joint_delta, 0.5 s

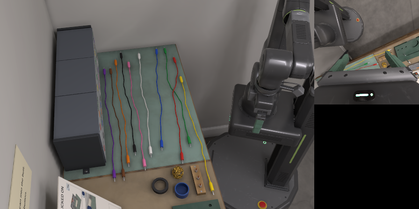R joints -92 2 91 0 87 92, 114 325 250, 0 0 -100, 0 100 0, 110. Torso joints 389. Base. Camera 263 1071 1130, 15 -63 -77, -97 -22 -1

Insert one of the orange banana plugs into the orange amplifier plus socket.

R500498490500512500500 T469 B500500500
